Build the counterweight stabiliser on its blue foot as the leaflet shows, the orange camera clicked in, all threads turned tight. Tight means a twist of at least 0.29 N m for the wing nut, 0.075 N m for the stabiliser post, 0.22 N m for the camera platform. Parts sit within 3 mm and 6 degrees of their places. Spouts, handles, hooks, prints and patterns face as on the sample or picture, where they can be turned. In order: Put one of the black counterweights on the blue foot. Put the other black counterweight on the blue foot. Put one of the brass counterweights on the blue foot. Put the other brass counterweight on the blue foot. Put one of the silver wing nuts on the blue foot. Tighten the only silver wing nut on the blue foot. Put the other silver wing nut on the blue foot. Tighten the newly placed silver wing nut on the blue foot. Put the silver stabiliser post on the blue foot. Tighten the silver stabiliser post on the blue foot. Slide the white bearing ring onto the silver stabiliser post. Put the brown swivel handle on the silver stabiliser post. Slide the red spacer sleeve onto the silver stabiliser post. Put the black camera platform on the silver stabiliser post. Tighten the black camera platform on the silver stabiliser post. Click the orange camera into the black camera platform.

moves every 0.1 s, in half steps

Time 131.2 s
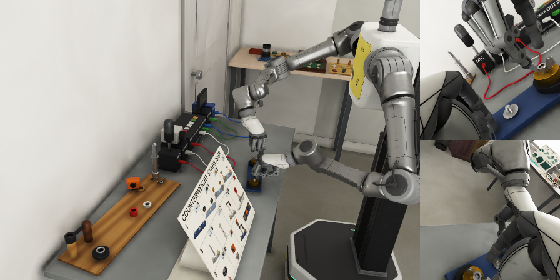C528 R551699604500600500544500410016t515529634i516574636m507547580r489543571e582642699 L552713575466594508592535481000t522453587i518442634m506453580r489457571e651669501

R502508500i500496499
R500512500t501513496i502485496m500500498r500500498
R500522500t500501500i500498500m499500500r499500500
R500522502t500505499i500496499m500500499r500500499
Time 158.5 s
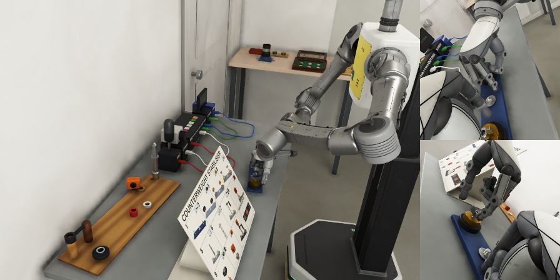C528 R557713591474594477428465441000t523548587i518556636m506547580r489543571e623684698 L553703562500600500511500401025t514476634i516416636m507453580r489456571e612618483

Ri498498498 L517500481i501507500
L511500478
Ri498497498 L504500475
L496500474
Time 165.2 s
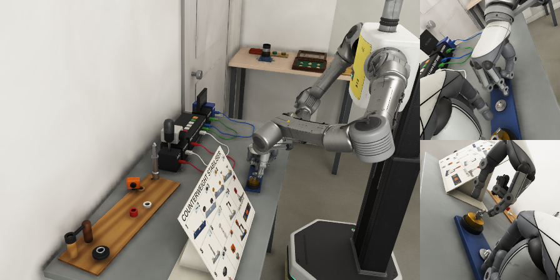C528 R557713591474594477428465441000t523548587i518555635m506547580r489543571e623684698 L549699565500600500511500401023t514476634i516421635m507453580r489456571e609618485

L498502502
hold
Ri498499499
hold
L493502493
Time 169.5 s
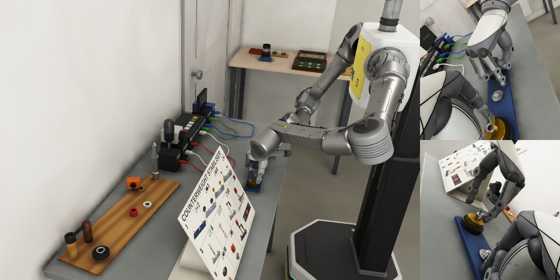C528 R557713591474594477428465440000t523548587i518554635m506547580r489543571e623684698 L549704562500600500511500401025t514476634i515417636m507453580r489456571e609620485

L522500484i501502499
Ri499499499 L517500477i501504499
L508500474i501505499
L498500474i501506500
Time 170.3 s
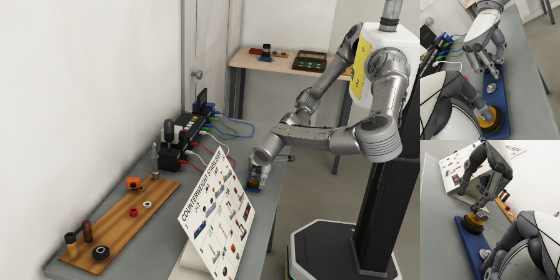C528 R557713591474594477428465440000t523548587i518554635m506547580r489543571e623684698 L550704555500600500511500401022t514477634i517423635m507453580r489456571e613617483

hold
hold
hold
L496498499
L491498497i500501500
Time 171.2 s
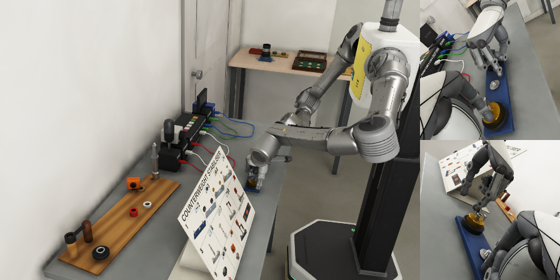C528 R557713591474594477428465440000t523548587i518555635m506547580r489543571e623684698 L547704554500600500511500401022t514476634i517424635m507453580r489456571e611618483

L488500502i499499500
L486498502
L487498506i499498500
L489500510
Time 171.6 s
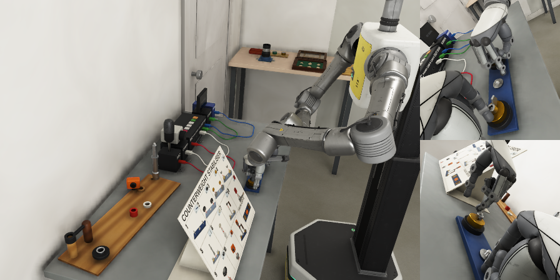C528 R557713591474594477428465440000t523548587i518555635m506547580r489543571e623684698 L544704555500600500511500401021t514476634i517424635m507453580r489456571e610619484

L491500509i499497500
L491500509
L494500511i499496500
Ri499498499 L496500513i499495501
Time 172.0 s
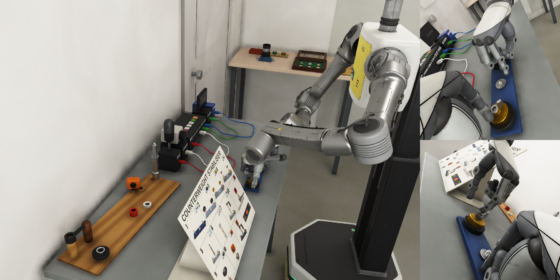C528 R556713591474594477428465441000t523548587i518555635m506547580r489543571e623684698 L543704556500600500511500401021t514476634i517425635m507453580r489456571e609620485

L496500515
L499500516i498494501
L501500516i498493500
L503500516
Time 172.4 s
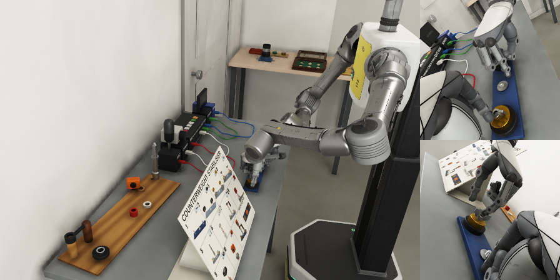C528 R556713591474594477428465441000t523548587i518555635m506547580r489543571e623684698 L543704559500600500511500401021t514476634i516425635m507453580r489456571e608621486

L505500515i499492501
L500500502i499491501
Li499490501
hold
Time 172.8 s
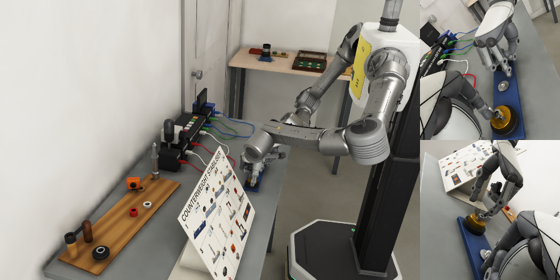C528 R556713591474594477428465441000t523548587i518554635m506547580r489543571e623684698 L542704559500600500511500401024t514476634i515419636m507453580r489456571e607621486

L502500502
Li500497500
Ri499499499
Li501499500
L502496500
L501492496i501500500
L501484496
L500474498i500503500
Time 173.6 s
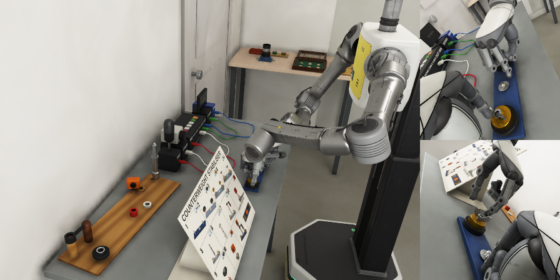C528 R557713591474594477428465441000t523548587i518554635m506547580r489543571e623684698 L543702558500600500511500401024t514476634i516418635m507453580r489456571e608620486

Ri499500499 L509474517i500503500
L522484545i500503500
L522494549
L512498526
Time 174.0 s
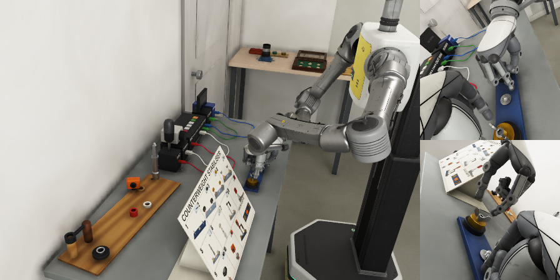C528 R557713591474594477428465441000t523548587i518554635m506547580r489543571e623684698 L546699565500600500511500401023t514476634i516421635m507453580r489456571e607619486

hold
hold
Ri499500500 L500500500500494500500t500501500
L500502500498464500500t501498501i500504500
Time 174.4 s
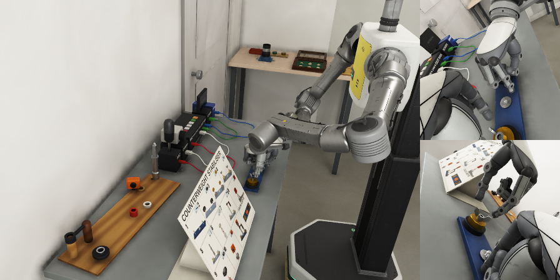C528 R557713591474594477428465440000t523548587i518554635m506547580r489543571e623684698 L546699565500600500512500401023t514477634i516422635m507453580r489456571e608619486

Ri499501500 L500502500500430500500t501497501i500505500
L502500502500414502500t501496500i500505500
Ri499501500 L503498506502410502500t501495500i500505500e568582497
L501498506501410504500t500497499i500502499
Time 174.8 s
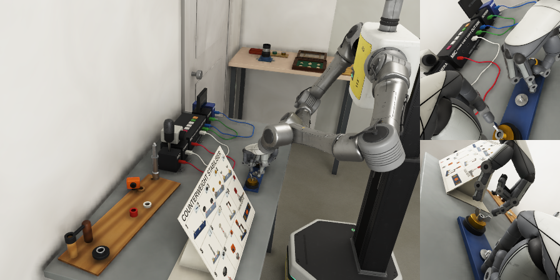C528 R557713591474594477428465440000t523548587i518555635m506547580r489543571e623683698 L546699566501600499562499422016t515473634i517427636m507453580r489456571e618627483

L500498502501408504500t500493499i500506499m500500499r500500499
L498498500501406504500t500499500i499502500m500500501r500501500
L498500500500412502500t500499500i500501500m500500501
L500500500498444502500t500494499i501506499m500500498r500500498
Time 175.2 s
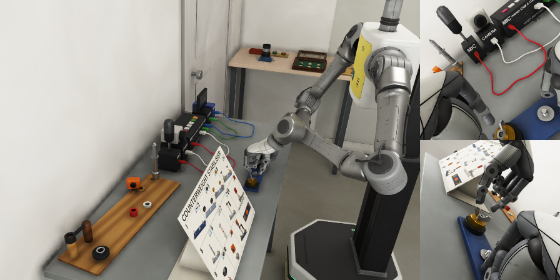C528 R557713591474594477428465440000t523548587i518555635m506547580r489543571e623683698 L546699566500600501597500475011t515469634i516430635m507453580r489457571e628651491

L500500502498476500500t500501500i500501500m500499500r500499500
Lt500497499i500504499m500500499r500499500
L500500500498500500500t499503501i499496501m500500502r500500501
Ri499500500
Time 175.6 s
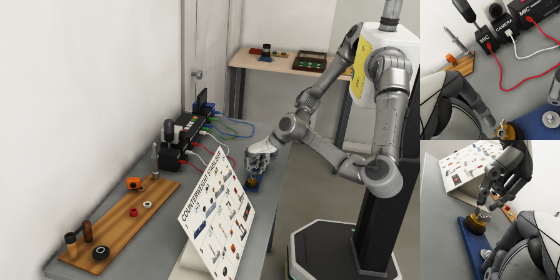C528 R557713591474594477428465440000t523548587i518555635m506547580r489543571e623683698 L546699565500600500599500485007t516467633i517433635m507453579r489456571e628655494

L500500502
L494510503
Ri499498499 L488522502
Ri500497499 L490528500
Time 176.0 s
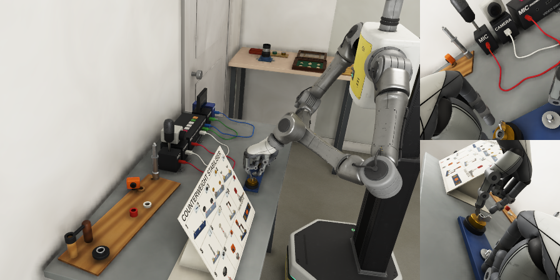C528 R557713591474594477428465440000t523548587i518557636m506547580r489543571e623683698 L545700566500600500599500485011t515469634i516430636m507453581r489456571e628656495

Ri500496498 L498528498
L502518500
Ri500496498 L502506502
hold
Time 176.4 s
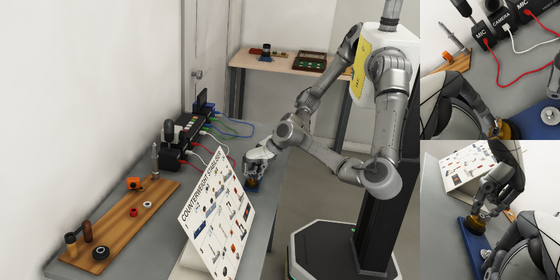C528 R556713591474594477428465440000t523548587i518555635m506547580r489543571e623683698 L545705565500600500599500485011t515469634i516430636m507453581r489456571e629658496

hold
L500500502500518500500t500497500i500502500
L500500502500538500500t501495499i501505499m500500499
L500498500500558500500t501484496i502515496m500500497r500500498
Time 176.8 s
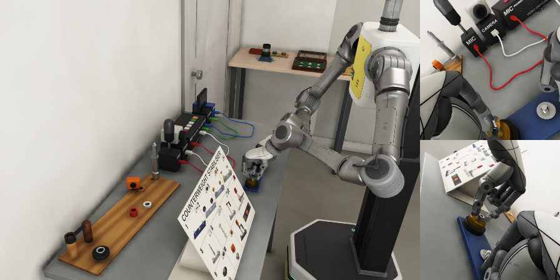C528 R556713591474594477428465441000t523548587i518555635m506547580r489543571e623683698 L545705566500600499595500468005t516465634i517434635m507453580r489456571e628654493

L500498500500574500500t500498500i500502500m499500500r500500501
L500498500500584500500t500491497i501509497m500500499r500500499
L500498500500586498500t501484494i503516494m500500496r500500497
L500498498502584498500t501487495i503514495m500500496
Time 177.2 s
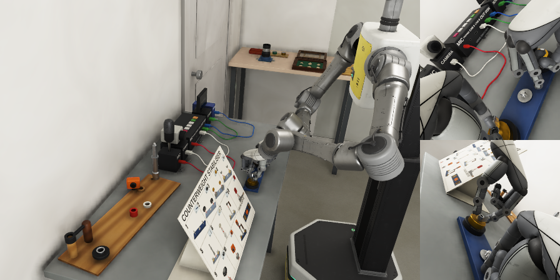C528 R556713591474594477428465441000t523548587i518554635m506547580r489543571e623683698 L545705566500600498561499420001t517462633i517436634m507453577r489456568e618633485

L500498498502580498500t500490497i502511496m500500497r500500497
L500498498502566500500t500491498i501510497m500500497r500500497
Ri500498499 L500498498502548500500t500492498m500500497r500500497
L500498498500526498500t500493498i501509497m500500497r500499497
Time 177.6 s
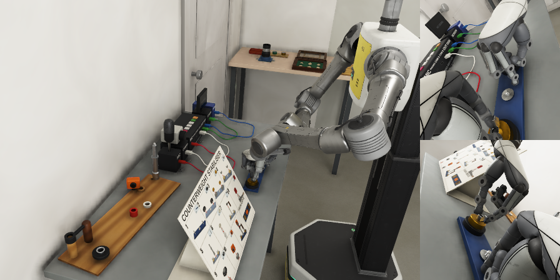C528 R557713591474594477428465440000t523548587i518554635m506547580r489543571e623683698 L545705566499600500523500403001t517461633i517435635m507453573r489456565e606618486

L500498498500510498500t499496499i501507498m500500497r500499497
Lt499499500i501504499m500500497r500499497
Lt499501500i501503499m500499498r500499498
Ri500498499 L498498500500506500500t499502500i500501499m500499500r500499501
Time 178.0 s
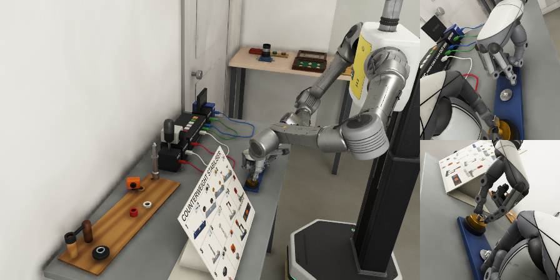C528 R557713591474594477428465440000t523548587i518554635m506547580r489543571e623683698 L545705565500600500521500402003t516462633i517434635m507452570r489455561e605618487

L498500500498536500500t499503500m500500503r500500503
L500500500498566500500t499501500i500503499m500501504r500501504
Ri500498499 L500498502500568498500t499495499i501508498
Ri500499499 L500498502500554498500t501487496i503516495m500499500r499500500
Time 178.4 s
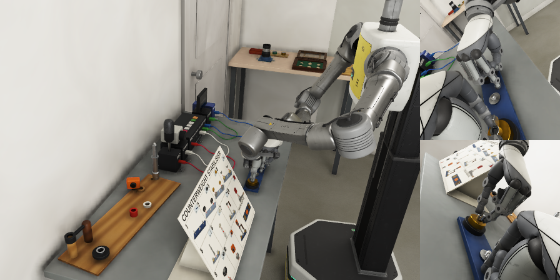C528 R557713591474594477428465440000t523548587i518554635m506547580r489543571e623683698 L544705566499600500482500402003t516463633i517434635m507453573r489456565e599619490

L500498502500530498500t501478492i504524491m500499498r500499498
Lt501482493i504521492m500500497r500499497
L500498500500502500500t500486495i503517493m500500497r500499497
Lt499494498i501508497m500499497
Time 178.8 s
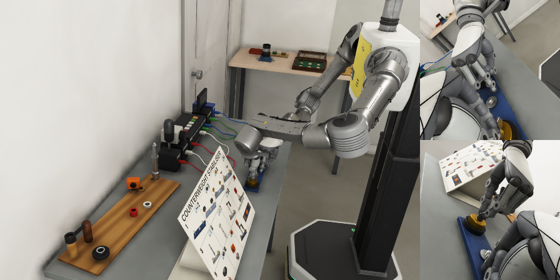C528 R557713591474594477428465440000t523548587i518555635m506547580r489543571e623683698 L544704566499600500473500404000t518455631i518441633m507452570r489454562e597620492

Lt499498500i500504499r500499498
R501528506 L500502498498504500500t499503501i500499500
L500504498498524500500t498505502i499498501
L500504500500544500500t498507502i499497501m500501502r500501502
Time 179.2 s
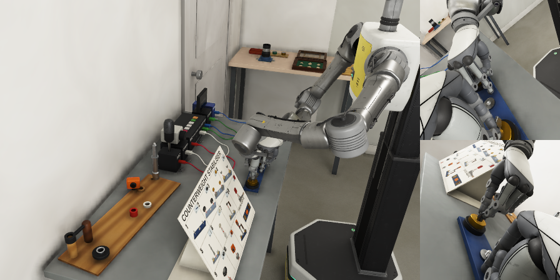C528 R557713591474594477428465441000t523548587i518555635m506547580r489543571e623683698 L545704566499600500463499407000t518455632i518440633m507451569r489453560e596621493

R499528506 L500504500500546498500t498508502i499496501m500501503r500501503
L500504500498536498500t498507502m500501504r500502504
L500504500498520498500m500500504r500501504
Lm500500504r500501504
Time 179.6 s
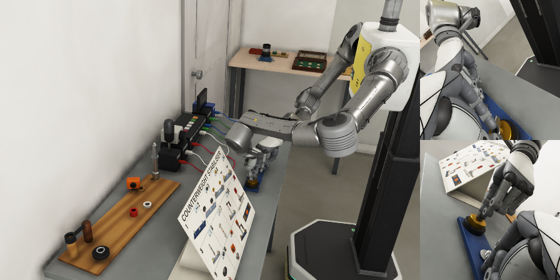C528 R557713591474594477428465440000t523548587i518555635m506547580r489543571e623683698 L544704565500600500444500417001t516463634i517439633m507453573r489455566e591623497

Lm499500504
L502504502500500500500t499501500i499496501r500501502
L500500500i499496502m500500502
Lr500500501
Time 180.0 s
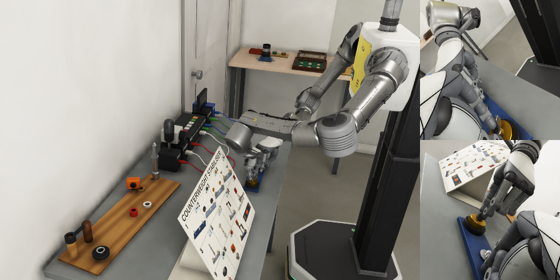C528 R557713591474594477428465441000t523548587i518555635m506547580r489543571e623683698 L544704566500600500444500417003t516464634i517437635m507453577r489457568e591623498

Lm500500501r500500501
hold
Lt500499500i500501500
hold
hold
